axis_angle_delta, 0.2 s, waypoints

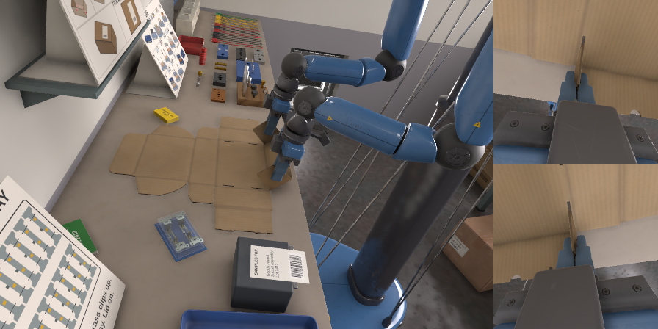R 375 -159 62, 14 0 -99, -1 -100 -1, 7. L 376 73 63, 14 -1 -99, 0 -100 1, 7. Base. Camera 575 788 623, -13 -79 -59, -99 4 15

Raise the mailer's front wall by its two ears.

right position: 0.0 -0.1 -0.1; rotation: -0.07 0.75 0.65 0.7; gripper: 2.6
left position: 0.0 0.2 -0.2; rotation: 0.94 0.35 -0.04 0.5; gripper: 2.6
